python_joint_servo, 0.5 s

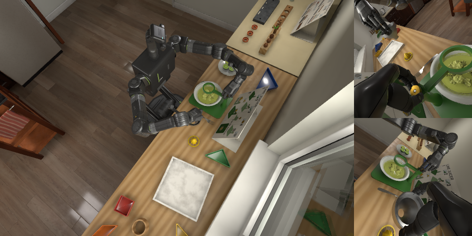R joints 102 44 -60 79 114 -97 -36, 494 -207 260, -1 0 -100, 15 99 0, 85, tips 15 -4 125, 23 96 126, 6 97 126, -10 43 56, -22 42 51. L joints 96 21 -62 55 109 -98 -61, 562 93 181, 0 0 -100, 21 98 0, 17, tips 24 -30 124, 23 -63 125, 5 -60 124, -10 -43 56, -22 -42 51. Torso joints 245. Base. Camera 772 -598 1387, -29 27 -92, 80 59 -8
right.servo_j([1.778, 0.772, -1.042, 1.381, 1.992, -1.693, -0.622])
right.gripper.move(0.085)
right.move_thumb(0.015, -0.004, 0.125)
right.move_index(0.023, 0.096, 0.126)
right.move_middle(0.006, 0.097, 0.126)
right.move_ring(-0.010, 0.043, 0.056)
right.move_little(-0.022, 0.042, 0.051)
left.servo_j([1.684, 0.362, -1.086, 0.961, 1.907, -1.710, -1.056])
left.gripper.move(0.017)
left.move_thumb(0.024, -0.030, 0.124)
left.move_index(0.023, -0.063, 0.125)
left.move_middle(0.005, -0.060, 0.124)
left.move_ring(-0.010, -0.043, 0.056)
left.move_little(-0.022, -0.042, 0.051)
torso.move(0.245)
base.move(0.000, 0.000, 0.000)

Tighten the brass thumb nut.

right.servo_j([1.777, 0.768, -1.043, 1.372, 1.990, -1.694, -0.628])
right.gripper.move(0.070)
right.move_thumb(0.015, 0.015, 0.127)
right.move_index(0.022, 0.085, 0.127)
right.move_middle(0.007, 0.089, 0.126)
right.move_ring(-0.011, 0.043, 0.056)
left.servo_j([1.731, 0.225, -1.098, 0.702, 1.908, -1.902, -1.400])
left.gripper.move(0.001)
left.move_thumb(0.011, -0.064, 0.108)
left.move_index(0.021, -0.046, 0.118)
left.move_middle(0.006, -0.046, 0.117)
left.move_ring(-0.010, -0.043, 0.055)
